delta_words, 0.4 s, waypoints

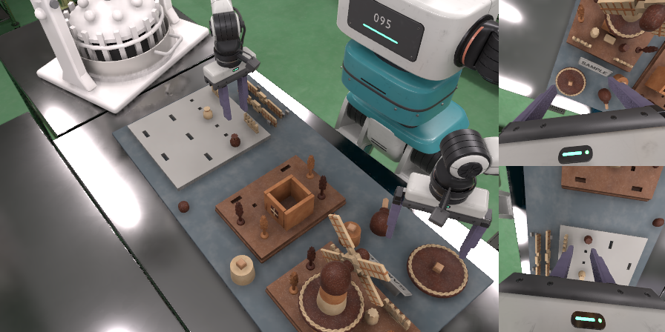R -88 860 917, 1 100 -1, -81 0 -59, 42. L 300 816 475, 0 100 0, -93 0 36, 128. Base. Camera 997, -5 77 64, 100 6 0

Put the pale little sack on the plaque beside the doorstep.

R left 87 down 42 away 90 tipaway 0 L right 0 tipaway 0 B500500500
